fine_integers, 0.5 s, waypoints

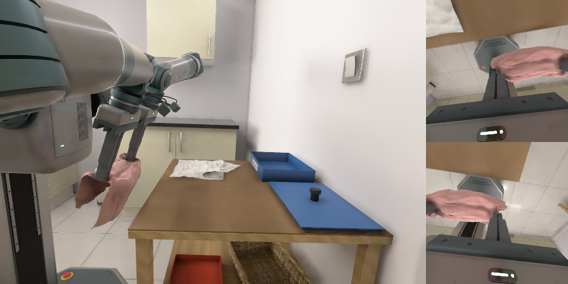R 306 -196 102, -33 0 -94, -1 -100 0, 2. L 306 -6 102, -33 0 -95, -1 -100 0, 2. Base. Camera 553 -689 278, 2 98 -18, 100 -1 4
30552,-19554,10183,30962,-158,-5281,203,30589,-584,10186,30976,-123,-5190,204,0,0,0

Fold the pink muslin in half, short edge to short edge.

40027,-19602,4000,31361,-145,-1229,0,40102,-659,3945,31362,-148,-1222,0,-15,0,-1
